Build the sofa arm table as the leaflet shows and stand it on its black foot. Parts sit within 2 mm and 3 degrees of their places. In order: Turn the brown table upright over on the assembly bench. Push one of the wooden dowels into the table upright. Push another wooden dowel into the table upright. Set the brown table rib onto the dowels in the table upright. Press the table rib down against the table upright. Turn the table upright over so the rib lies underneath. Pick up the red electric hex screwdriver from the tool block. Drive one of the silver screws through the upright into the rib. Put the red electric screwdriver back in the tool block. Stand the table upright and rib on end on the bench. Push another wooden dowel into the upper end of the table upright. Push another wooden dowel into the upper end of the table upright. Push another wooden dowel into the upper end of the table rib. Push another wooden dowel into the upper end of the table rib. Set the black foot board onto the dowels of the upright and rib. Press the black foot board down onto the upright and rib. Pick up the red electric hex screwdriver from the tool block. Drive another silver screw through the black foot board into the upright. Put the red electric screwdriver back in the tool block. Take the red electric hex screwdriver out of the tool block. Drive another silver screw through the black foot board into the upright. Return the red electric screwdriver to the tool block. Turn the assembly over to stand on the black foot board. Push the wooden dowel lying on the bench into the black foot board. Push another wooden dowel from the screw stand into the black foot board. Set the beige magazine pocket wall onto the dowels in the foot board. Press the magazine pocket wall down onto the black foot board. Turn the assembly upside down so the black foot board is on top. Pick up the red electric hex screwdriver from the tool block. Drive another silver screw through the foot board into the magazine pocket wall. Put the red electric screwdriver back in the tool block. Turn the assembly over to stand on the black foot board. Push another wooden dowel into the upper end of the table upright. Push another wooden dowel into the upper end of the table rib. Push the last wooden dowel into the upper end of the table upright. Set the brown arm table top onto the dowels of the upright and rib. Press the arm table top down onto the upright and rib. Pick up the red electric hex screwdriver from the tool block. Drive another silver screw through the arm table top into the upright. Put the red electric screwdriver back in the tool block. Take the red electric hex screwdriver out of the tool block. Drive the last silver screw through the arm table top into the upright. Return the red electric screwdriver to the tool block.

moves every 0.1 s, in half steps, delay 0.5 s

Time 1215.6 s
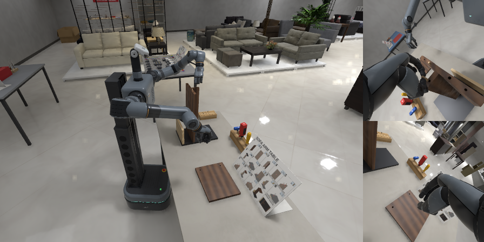C533 R528679475499600500582501557010t517533623i525560625m506560625r486561621e427603443 L527637594500600500505500600000t517464608i525445608m506456566r487458558e480634675

L500504500
L500506500
L500506500
L498506500
L498504500
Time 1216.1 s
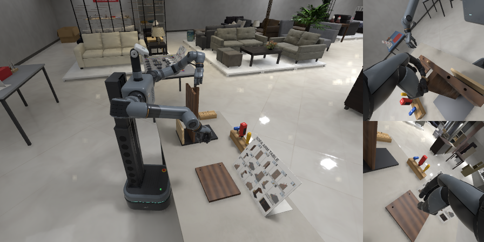C533 R528679475499600500582501557010t517533623i525560625m506560625r486561621e427603443 L527639594500600500505500600000t517464608i525445608m506456566r487458558e480634675

hold
hold
Lt500499499i500502499
L500500498t500499500i500500501
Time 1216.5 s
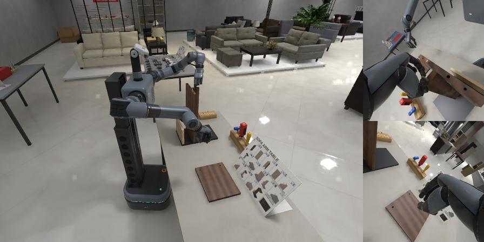C533 R528679475499600500582501557010t517533623i525560625m506560625r486561621e427603443 L527640594500600500505500600000t517464608i525445608m506456566r487458558e480635675

Lt500501500i500499500
L500498500t500501500i500498500
L500490500t500502500i500497500
L500480500t500503500i500497500
L503478507494500501500t501505500i501495500m500500503r500501503
L505482515487500501500i500495500m500500506r500501505
L508494520487500501500m500501507r500502506
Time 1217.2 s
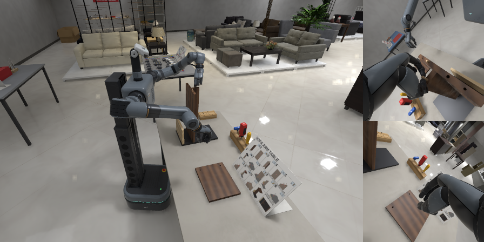C533 R528679475499600500582501557010t517533623i525560625m506560625r486561621e427603443 L527640594500600500505500600000t517465608i525444608m506456566r487458558e480635675

L508504518488498499500t500501500m500500506r500501505e480504514
L504512509492500500500r500500504
L500516502
L498516500i500500501m500500501
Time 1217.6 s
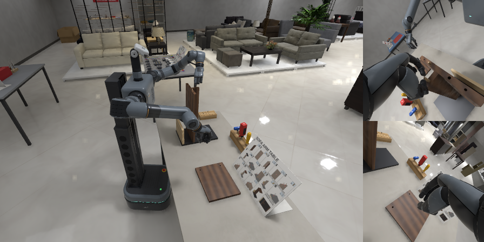C533 R528679475499600500582501557010t517533623i525560625m506560625r486561621e427603443 L527637594500600498505502600003t517468608i525441608m506456566r487458558e480634675

L500520500
L500524502
L499526504i500498503
L499530504i500497504
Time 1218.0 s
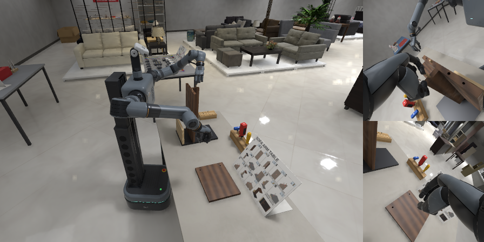C533 R528679475499600500582501557010t517533623i525560625m506560625r486561621e427603443 L528637597500599489505511599007t518471608i525437608m506456574r487460566e476636678

L499534504i500496505
L501538504i500495507
L501540506
L503502503500500500500t500501500i501493509
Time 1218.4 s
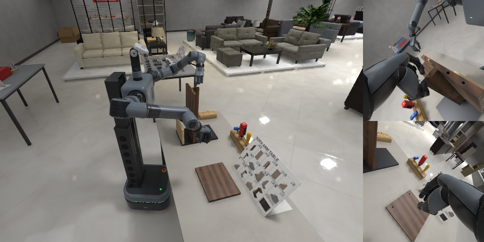C533 R528679475499600500582501557010t517533623i525560625m506560625r486561621e427603443 L528639597500599489505511599006t517471608i525439606m506456575r487459566e475637678

Li501492509
Li501492507
Li501493505
hold
